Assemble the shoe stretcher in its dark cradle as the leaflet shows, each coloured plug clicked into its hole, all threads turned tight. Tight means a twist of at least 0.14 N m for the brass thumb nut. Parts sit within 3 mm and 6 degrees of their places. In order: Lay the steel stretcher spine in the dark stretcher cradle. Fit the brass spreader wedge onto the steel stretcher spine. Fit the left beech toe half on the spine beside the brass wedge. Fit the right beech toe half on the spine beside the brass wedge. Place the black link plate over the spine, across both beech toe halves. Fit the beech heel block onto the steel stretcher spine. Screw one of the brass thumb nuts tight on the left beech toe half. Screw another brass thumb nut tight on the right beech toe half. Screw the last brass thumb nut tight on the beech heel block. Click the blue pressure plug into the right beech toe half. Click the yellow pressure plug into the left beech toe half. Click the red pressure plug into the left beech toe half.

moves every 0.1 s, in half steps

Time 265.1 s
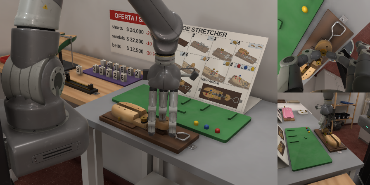C523 R521621484500600501480501402013t500480658i530601674m500516659r470596676e455481465

R497502501499606502500i500495502r500498501
R497500501499606502500
R497500501498590499500t500503499i500497501m500496498
R497500501498546499500t500501500i500502499m500499500r500501500
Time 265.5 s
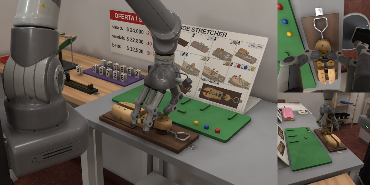C523 R521621485500600500421500439013t500480658i530597675m500516659r470594677e451483472

R498502499500494500500t500499500i500504498m500501500
R498502499500440500500t500497500m500503500
R499500497500406500500
R501500498500394500500i500501500
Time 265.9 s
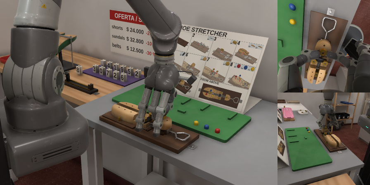C523 R521621484500600500459500409018t500477658i530600673m500519659r470596676e453481468

R503500499500392500500
R502500501500392500500i500501500m500501500r500502499
R502500501500394500500i500512493r500514492
R502498501500394500500i500516490m500501500r500516490
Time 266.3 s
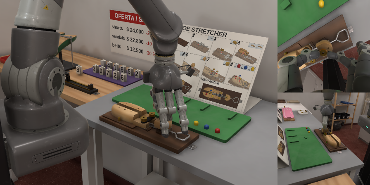C523 R521621484500600500539500408019t500477658i530607670m500519660r470602673e457480463

R502498501499394502500i500515490r500516490
R502500501499398502500i500512491r500516489
R502500501500398500500i500509493r500513490
R502500501502398501500r500510492
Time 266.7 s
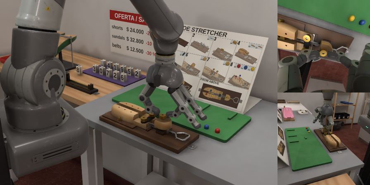C523 R522621485500600500593500464020t500477658i530622659m500520660r470621660e459479459

R500500500502400501500i500503497
R500500500500400500500i500503497r500505496
R500500500500398500500r500503497
R499500502500398500500i500504496
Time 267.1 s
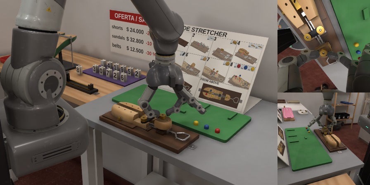C523 R522621485500600500591500541020t500477658i530622660m500520660r470624657e461479456

R499500502500400500500
R499500502500400500500
R500500500500402500500t500503500i500503497m500498501
R500498500500436500500t500505500m500496501
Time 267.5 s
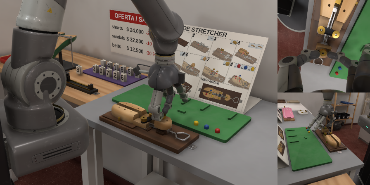C523 R521621485500600500541500591019t500478658i530621660m500519660r470625657e462479454

R500498500500482500500t500505500m500495500
R500500500500534500500t500500499m500499499
R500502500500578500500t500501498i500502498m500497497r500497503
R500502500499598502500t500502498i500499501r500493506
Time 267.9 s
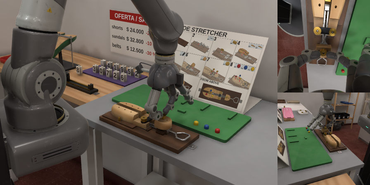C523 R521621485500600500570500572015t500479657i530620661m500517659r470624658e462479454

R501500498500604500500t500503499i500497502m500496499e492502516
R502500497500602500500t500503499i500497503m500496499r500493506
R501500498500602500500t500503499i500495503m500495499r500492506
R501500498500602500500t500504498i500492506m500494498r500492506
